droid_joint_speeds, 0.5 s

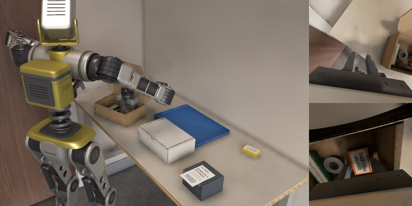R joints 48 37 -76 107 55 -87 80, 365 -131 15, 0 0 -100, -24 -97 0, 49. L joints 92 55 -114 134 51 -68 79, 379 178 133, 39 -5 -92, -17 -99 -2, 31. Torso joints 462. Base. Camera -962 -825 865, 82 33 -46, 38 -93 1

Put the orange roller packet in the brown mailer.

[0.09, 0.03, 0.00, 0.10, 0.08, -0.07, 0.05, 0.42, -0.01, 0.00, 0.00, 0.00, -0.01, 0.00, 0.01, 0.71, 0.003, 0.000, 0.000, 0.000]
